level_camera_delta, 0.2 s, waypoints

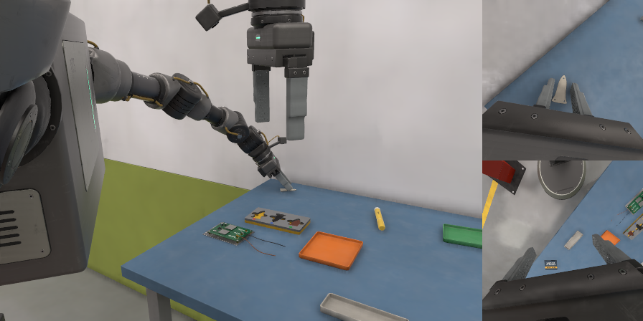R 45 99 503, 0 100 0, -27 0 96, 110. L 147 468 1236, 62 79 -2, -3 0 -100, 32. Base. Camera 488, -1 29 96, 100 3 0

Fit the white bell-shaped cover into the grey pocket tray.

R500500499 L500506499500500500500 B500500500
